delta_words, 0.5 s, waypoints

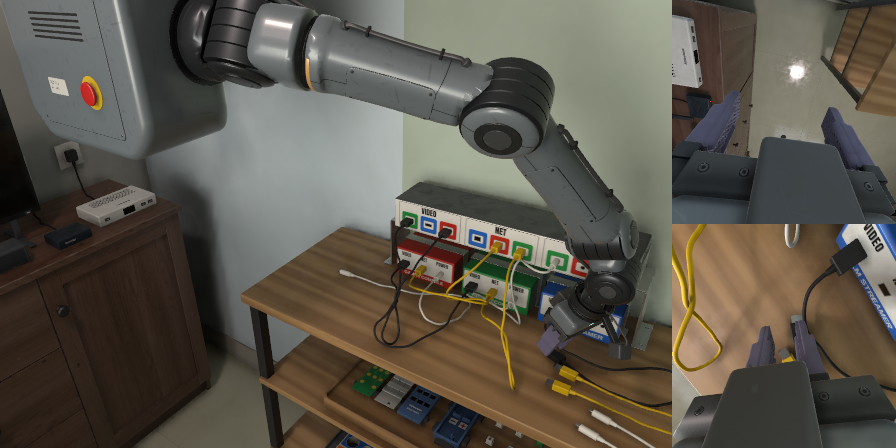R 365 658 758, -19 92 35, 88 0 47, 26. L -416 345 1357, 0 100 0, 80 0 -60, 94. Base. Camera 704, -2 46 89, 100 5 0

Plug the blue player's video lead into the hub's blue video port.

R right 8 down 16 away 6 tipaway 0 L right 0 B500500500
